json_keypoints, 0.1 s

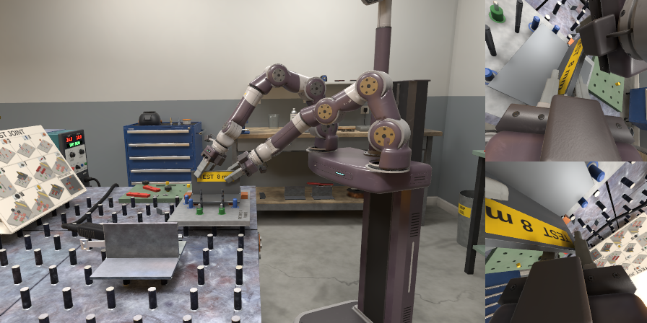R 569 -280 170, 55 -18 -81, 71 62 35, 30. L 467 -242 161, 78 -30 -55, -7 -91 40, 27. Base. Camera 830 1005 481, -32 -93 -19, -94 33 -2
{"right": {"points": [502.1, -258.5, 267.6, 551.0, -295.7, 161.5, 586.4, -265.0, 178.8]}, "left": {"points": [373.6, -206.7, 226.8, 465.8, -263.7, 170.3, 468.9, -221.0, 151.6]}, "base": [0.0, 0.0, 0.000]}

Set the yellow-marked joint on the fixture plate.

{"right": {"points": [499.4, -258.0, 269.2, 558.9, -285.2, 168.1, 573.3, -272.8, 175.3]}, "left": {"points": [374.1, -203.9, 219.9, 466.2, -248.8, 156.6, 467.4, -230.5, 148.6]}, "base": [-0.1, 0.0, 0.000]}
